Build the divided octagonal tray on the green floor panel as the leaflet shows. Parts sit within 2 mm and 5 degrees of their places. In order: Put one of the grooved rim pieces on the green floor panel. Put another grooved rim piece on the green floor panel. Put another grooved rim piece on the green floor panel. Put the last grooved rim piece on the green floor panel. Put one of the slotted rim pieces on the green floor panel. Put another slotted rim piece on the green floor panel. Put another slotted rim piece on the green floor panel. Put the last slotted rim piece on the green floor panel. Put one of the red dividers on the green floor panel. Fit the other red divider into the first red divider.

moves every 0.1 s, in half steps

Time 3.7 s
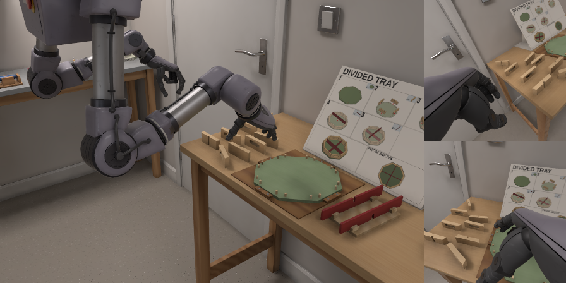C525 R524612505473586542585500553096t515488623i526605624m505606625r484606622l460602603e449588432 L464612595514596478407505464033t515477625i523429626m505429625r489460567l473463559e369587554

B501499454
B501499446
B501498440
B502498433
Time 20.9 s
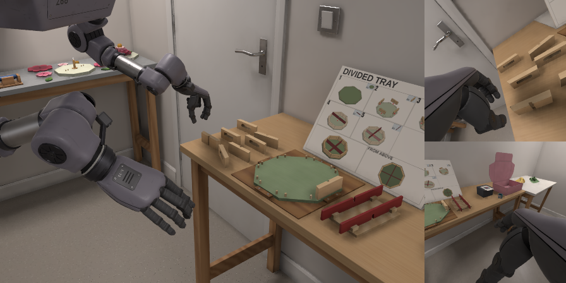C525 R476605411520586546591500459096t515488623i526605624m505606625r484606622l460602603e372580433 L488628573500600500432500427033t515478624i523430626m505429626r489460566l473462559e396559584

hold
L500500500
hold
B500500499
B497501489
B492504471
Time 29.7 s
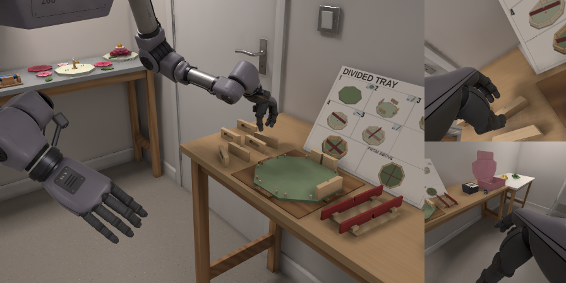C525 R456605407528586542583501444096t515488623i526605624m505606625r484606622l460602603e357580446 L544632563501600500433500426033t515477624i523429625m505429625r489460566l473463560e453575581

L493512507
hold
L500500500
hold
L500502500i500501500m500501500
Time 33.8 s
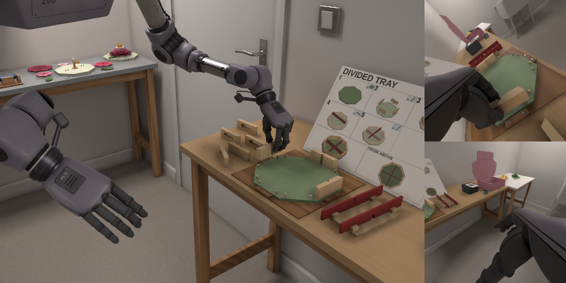C525 R456605407528586542583500444096t515488623i526605624m505606625r484606622l460602603e357580447 L547635529502600497443503582008t514468624i521445626m505444624r488458556l472460551e463570587

L500512500
L500504500
hold
hold
L502502501496494502500
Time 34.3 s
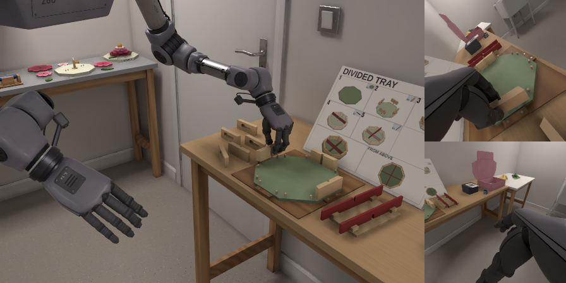C525 R456605407528586542583500444096t515488623i526605624m505606625r484606622l460602603e357580447 L547636529502600497443503582008t514468624i521445626m505444624r488458556l472460551e463570586

L502504501493488507500
L501506503t504478492i499515494m500507497r500499500
L500506500
L498510499
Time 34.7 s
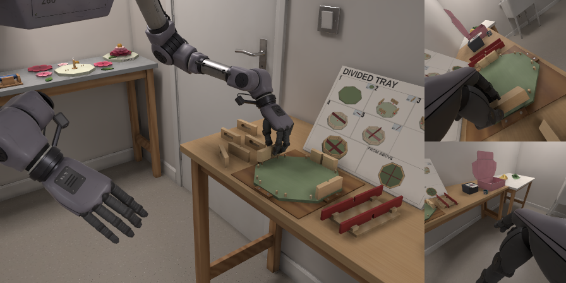C525 R456605407528586542583500444096t515488623i526605624m505606625r484606622l460602603e357580447 L547637529499600494438504579009t515468624i521445626m505444625r488457556l472460551e463570585

L500514500
L500514500
L500512500
hold
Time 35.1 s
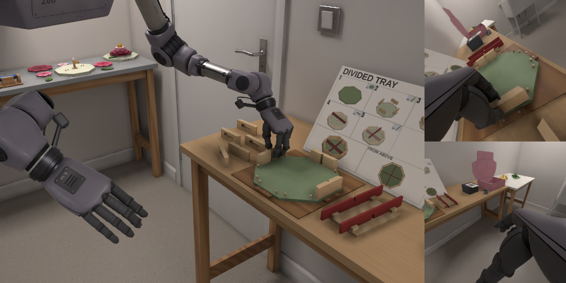C525 R456605407528586542583500444096t515488623i526605624m505606625r484606622l460602603e357580447 L547640529499600494438504579009t515468624i521445626m505444625r488457556l472460551e463571584

L500502500
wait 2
Lt502489497i499508497m500504499
L500498500t500499500i500501500m500501500
Lt500501500i500499500m500499500
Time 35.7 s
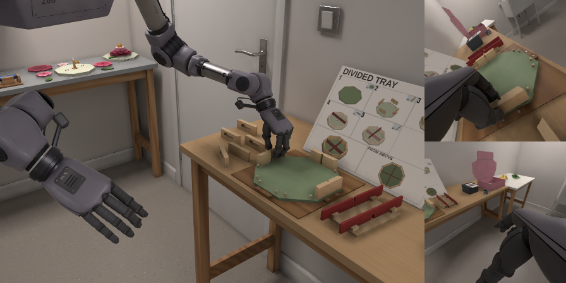C525 R456605407528586542583500444096t515488623i526605624m505606625r484606622l460602603e357580447 L547640529499600494438504579010t514469624i521444626m505443625r488457556l472460551e463571584

L499500502
L498500503t500500499i500499499m500499499
L498498503t500501500i500499500m500499500
L499486502t500504500i500495500m500494500
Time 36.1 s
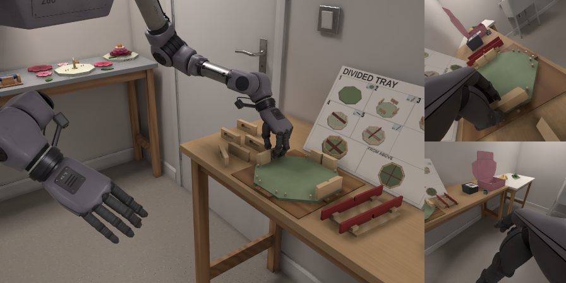C525 R456605407528586542583500444096t515488623i526605624m505606625r484606622l460602603e357580447 L547640529499600494438504579013t514470624i521442626m505441625r488457556l472460551e463571584

L499472502500502500500t501507500i501488499m500489500r500502504l500501504
L495454504500512500500t501509500i501487499m500489500r500501505
L487442506500526500500t500506500i501491500r500501505l500501505
L478454507500542500500t500502500i500497500r500501505l500501504
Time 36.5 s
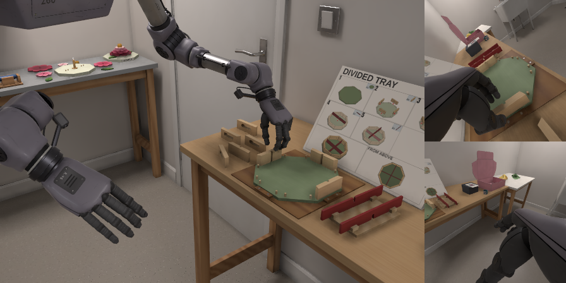C525 R456605407528586542583500444096t515488623i526605624m505606625r484606622l460602603e357580447 L546631530499600494446504584034t515479624i523429625m505430625r488458560l473461555e465566592

L472478510502556501500t500499500r500501505l500501504
L469494511503564499500r500501504
L466498511501566498500r500501502
L466500511501568498500
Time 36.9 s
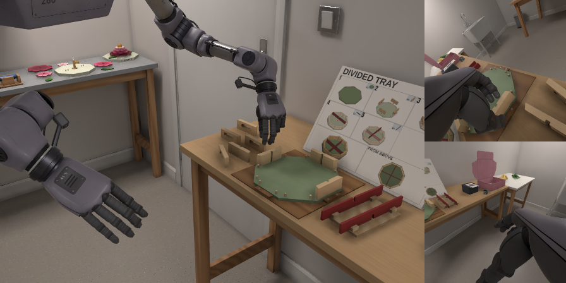C525 R456605407528586542583500444096t515488623i526605624m505606625r484606622l460602603e357580447 L539628532498600497488503599034t515478624i523429625m505429625r489460566l473462559e472559597

L468500512500568500500
L466500511500568500500
L465500513501568498500
L465502513501568498500
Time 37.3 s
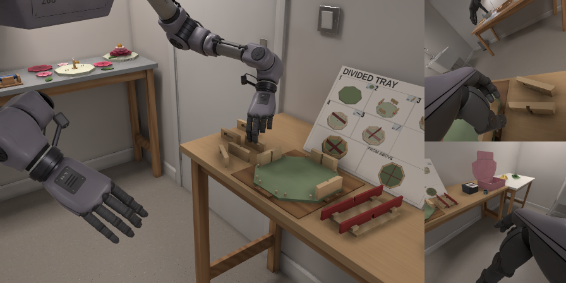C525 R456605407528586542583500444096t515488623i526605624m505606625r484606622l460602603e357580447 L531628535499600499537502593034t515478624i523429625m505429625r489460566l473462559e476560594

L466504511501566498500
L470512509501560498500
L473522508500552500500
L482526505500536500500
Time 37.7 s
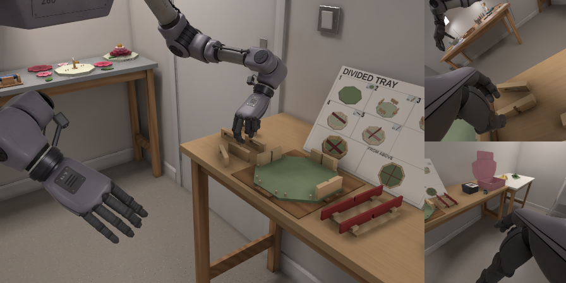C525 R456605407528586542583500444096t515488623i526605624m505606625r484606622l460602603e357580447 L525630537500600499573501568034t515478624i523429625m505429625r489460566l473462559e475566586

L491524503500518500500
L496514502502506501500
L498504499502502501500
L501500498
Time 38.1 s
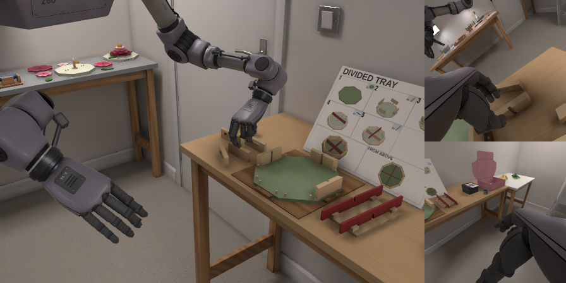C525 R456605407528586542583500444096t515488623i526605624m505606625r484606622l460602603e357580447 L524634538500600499579501561034t515478624i523429625m505429625r489460566l473462559e475568583

hold
hold
hold
L500512500501498498500t500497500i500503500m500503500
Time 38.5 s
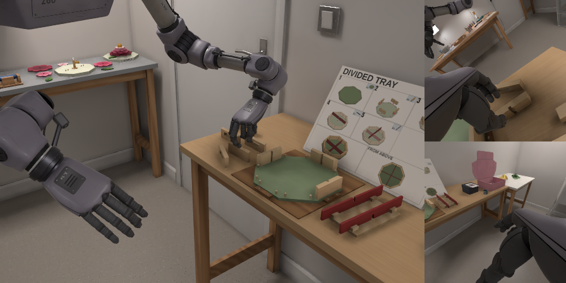C525 R456605407528586542583500444096t515488623i526605624m505606625r484606622l460602603e357580447 L524634538500600500579500561033t515478624i523429625m505429625r489460566l473462559e475568582

L499524502t500496500i500504500m500505500
L497536501t500496500i500504500m500505500
L500540500t500496500i500504500m500505500
L500534500t500497500i500504500m500505500
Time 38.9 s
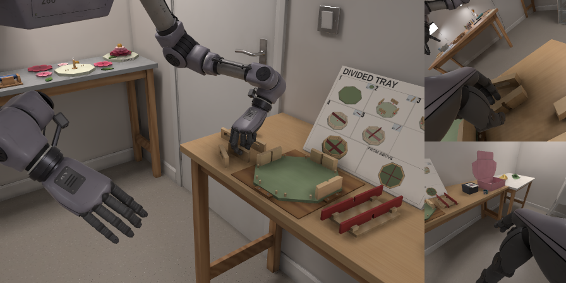C525 R456605407528586542583500444096t515488623i526605624m505606625r484606622l460602603e357580447 L524642538500600500578500562022t515472624i522434625m505435625r489460566l473462559e474571578

L500524500t500497500i500504500m500505500
L500510500t500496500i500504500m500505500
Li500504500m500505500
L500500500t500496500i500504500m500505500
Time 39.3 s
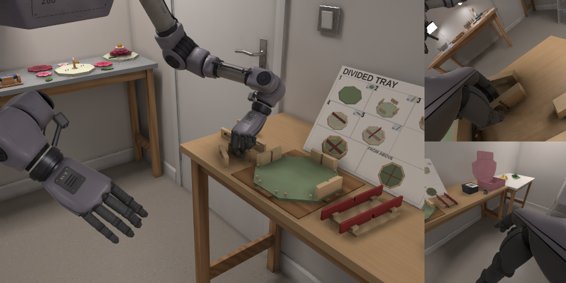C525 R456605407528586542583500444096t515488623i526605624m505606625r484606622l460602603e357580447 L524644538500600500578500562013t515469624i522439625m505441626r489460566l473462559e474572576

Lt500496500i500505500m500505500
Lt500501500i500505500m500500499
Lt500499500i500501500m500502499
Lt501490497i500503498m500505497r500500499l500500499
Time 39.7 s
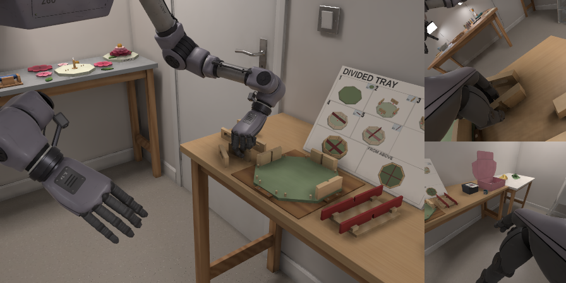C525 R456605407528586542583500444096t515488623i526605624m505606625r484606622l460602603e357580447 L524644538500600500578500562012t515469625i521442626m505443625r489460566l473462559e474572576

L500498500t502480494i500506497m500509496r500500497l500500497
L500488500t502475491i499510496m500511495
L501474498t502478492i499511496r500500497l500500498
L503452492m500512495r500500497l500500498
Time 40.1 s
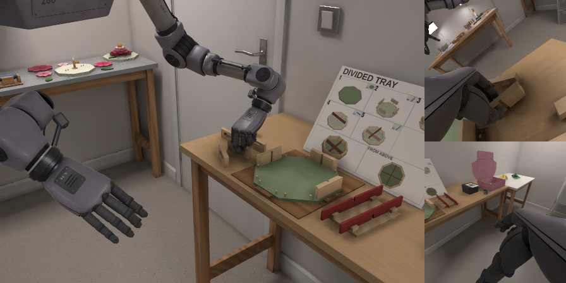C525 R456605407528586542583500444096t515488623i526605624m505606625r484606622l460602603e357580447 L524640537500600500578500562008t515466624i521442625m505443625r489460562l473462556e474571578

L507436478l500500498
L517444449r500500497l500500498
L528460415499500502500
L534478388498502503500r500499497l500499498
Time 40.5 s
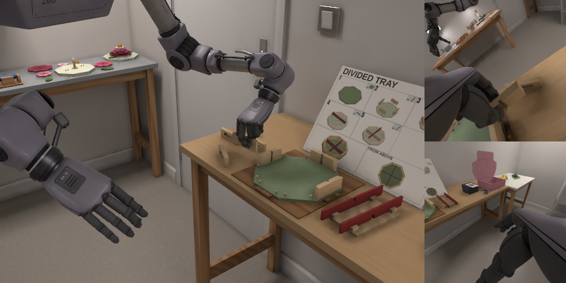C525 R456605407528586542583500444096t515488623i526605624m505606625r484606622l460602603e357580447 L528629524500600500579500562008t515466624i521442625m505444625r489460559l473462554e477572573

L538494379
L538500374501502503500
L537500376501502503500r500499499l500499498
L534500388499502502500
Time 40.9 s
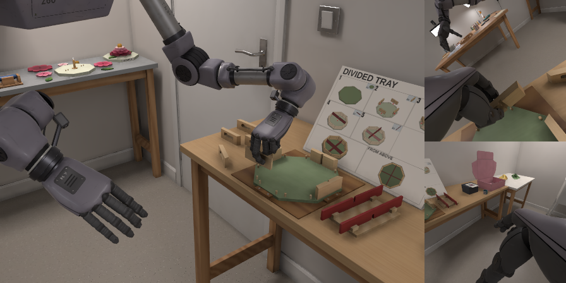C525 R456605407528586542583500444096t515488623i526605624m505606625r484606622l460602603e357580447 L536629497497600499580503561008t515466624i521442625m505444625r488458557l472461552e485574542

L530504405497502501500
L521518432r500499499l500499500
L511534462
L503534485
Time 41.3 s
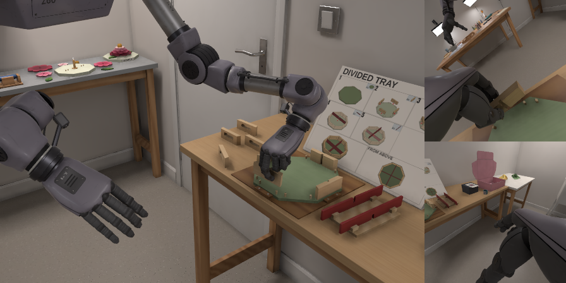C525 R456605407528586542583500444096t515488623i526605624m505606625r484606622l460602603e357580447 L540634484496600498580504560008t515466624i521442625m505444625r488457556l472460551e491569525

L501524498
L501512503
hold
L500500500
hold
L500500500500502500500
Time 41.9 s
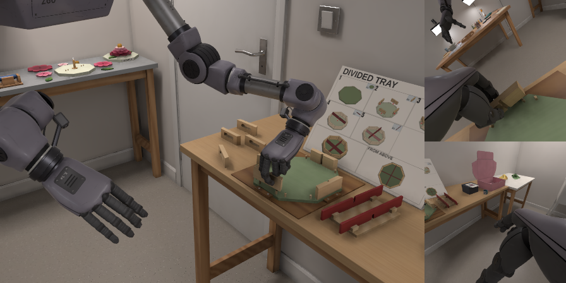C525 R456605407528586542583500444096t515488623i526605624m505606625r484606622l460602603e357580447 L540636484497600498580504560008t515466624i521442625m505444625r488457556l472460551e492568524

L500502500501510498500
L500502500499516497500
L500502500497514498500
L499504502498510499500
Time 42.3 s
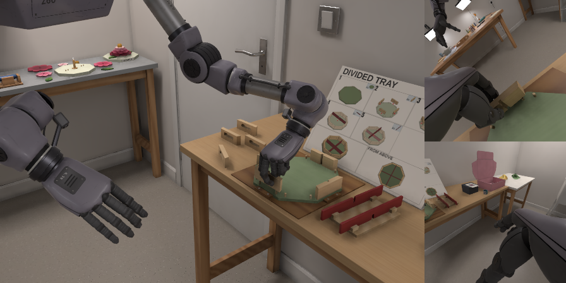C525 R456605407528586542583500444096t515488623i526605624m505606625r484606622l460602603e357580447 L540637484498600497585503553008t515466624i521442625m505444625r488457556l472460551e493567522

L501506503
L500508500
L500512500
L500514500
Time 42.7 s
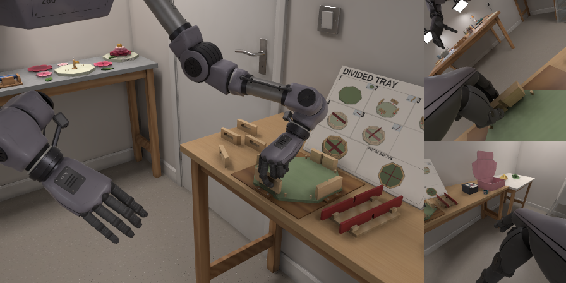C525 R456605407528586542583500444096t515488623i526605624m505606625r484606622l460602603e357580447 L540639484498600497586503551008t515466624i521442625m505444625r488457556l472460551e493566521

L500512500
L500510500
L500506500m500512494
hold
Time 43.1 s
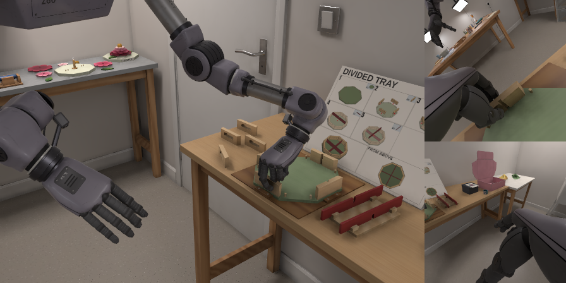C525 R456605407528586542583500444096t515488623i526605624m505606625r484606622l460602603e357580447 L540641484498600497586503551008t515466624i521442625m505444625r488457556l472460551e494565521

L500502500
hold
Lt501484494i499508497m500509495
Lt500494498i500503499m500503498
L500500500t500501500i500499500m500499500
hold
Li500499500m500499500
Lt500501500i500499500
L500498500t500503500i500497500m500497500
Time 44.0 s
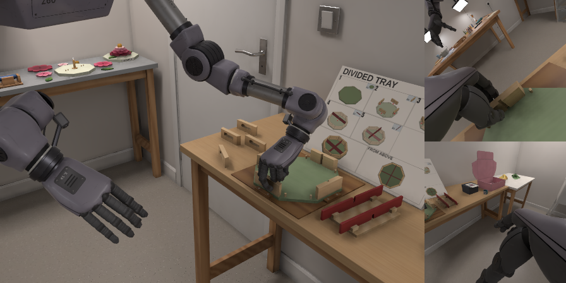C525 R456605407528586542583500444096t515488623i526605624m505606625r484606622l460602603e357580447 L540641484498600497586503551013t515469624i522440625m505442625r488457556l472460551e494565520

L500488500t500507500i501494500m500491500r500501503l500501502
L501474503t500509500i501491500m500488500r500502506l500501504
L500454514i501492500r500503507l500501504
L498442532500498500500t500503500r500501506l500501504
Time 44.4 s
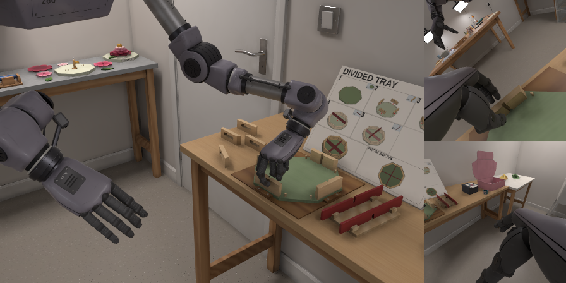C525 R456605407528586542583500444096t515488623i526605624m505606625r484606622l460602603e357580447 L540635485499600497586503551031t515477624i522431625m505430625r489460561l472461555e492567523

L496454564r500500504l500501504
L496478593500496500500l500501503
L494492616502494501500r500500502l500501502
L494498628502494501500
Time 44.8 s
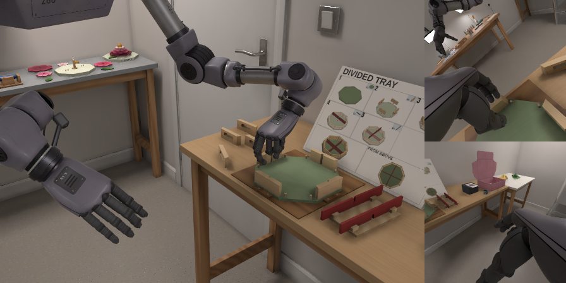C525 R456605407528586542583500444096t515488623i526605624m505606625r484606622l460602603e357580446 L539628504499600498584502554033t515478624i523429625m505429625r489460565l473462559e488572542

L494500631500496500500
L493500630501496498500
L494500628503494499500
L494502628502494501500
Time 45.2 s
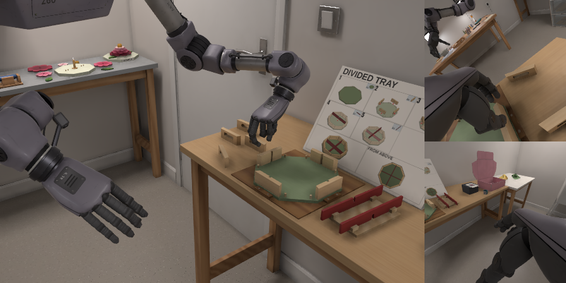C525 R456605407528586542583500444096t515488623i526605624m505606625r484606622l460602603e357580446 L538628532500600499582500557033t515478624i523429625m505429625r489460566l473462559e486569569

L497512613500496500500
L497524592500496500500
L496526560
L497522529
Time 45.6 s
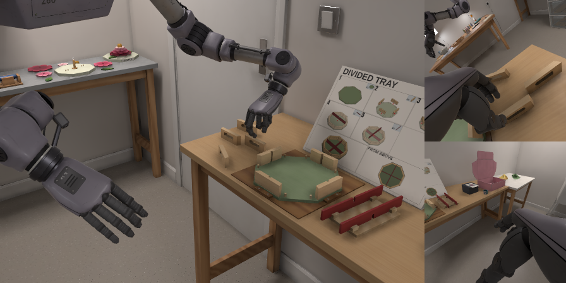C525 R456605407528586542583500444096t515488623i526605624m505606625r484606622l460602603e357580447 L537632552500600499581501559033t515478624i523429625m505429625r489460566l473462559e485562584

L499512512
hold
hold
hold
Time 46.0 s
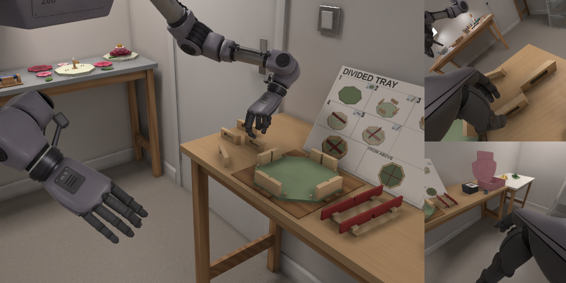C525 R456605407528586542583500444096t515488623i526605624m505606625r484606622l460602603e357580447 L537633554500600499581500559033t515478624i523429625m505429625r489460566l473462559e485562584

L499514497501498498500t500498500i500501500m500502500
L499530497t500495500i500504500m500505500
L499542497502498501500t500495500m500505500
L501546498t500495500i500504500m500505500
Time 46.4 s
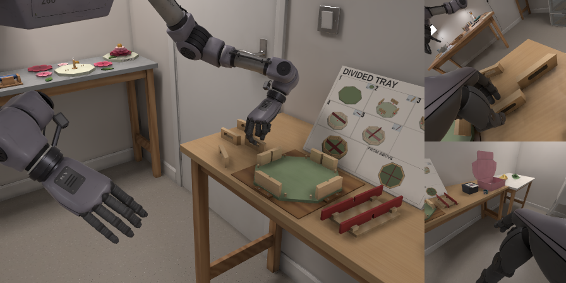C525 R456605407528586542583500444096t515488623i526605624m505606625r484606622l460602603e357580447 L537640553500600500580500560025t515473624i522433625m505434625r489460566l473462559e485565579

L500538500t500496500i500504500m500505500
L499526502t500496500i500504500m500505500
L500512500t500496500i500504500m500505500
Lt500496500i500504500m500505500
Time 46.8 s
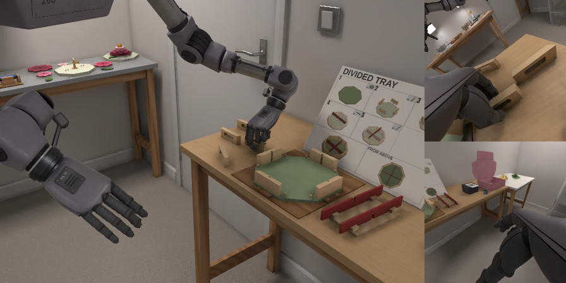C525 R456605407528586542583500444096t515488623i526605624m505606625r484606622l460602603e357580447 L537645553500600500580500560014t515468624i522438625m505440626r489460566l473462559e486567575

Lt500496500i500504500m500505500
Lt500498500i500505500
Lt500501500i500505500m500500499
Lt500494498i500501499m500503498
